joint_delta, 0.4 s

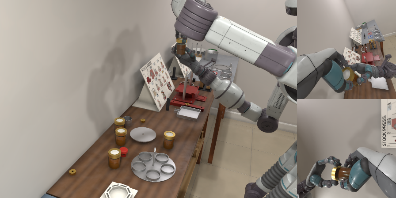R joints 16 13 4 123 119 -16 28, 618 -209 447, 24 67 70, 94 -34 0, 48, tips 22 23 153, 33 91 154, 9 91 154. L joints 128 19 -92 99 98 -57 23, 622 -201 505, -1 0 -100, -49 87 0, 49, tips 22 -22 153, 33 -91 155, 8 -92 155. Torso joints 524. Base. Camera 307 1305 862, 27 -86 -43, -94 -33 7

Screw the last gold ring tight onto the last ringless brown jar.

R501496504499502492495485t502534491i498482496m500483495 L392463614373694372001485t500465490i498518496m500515496 B500500500
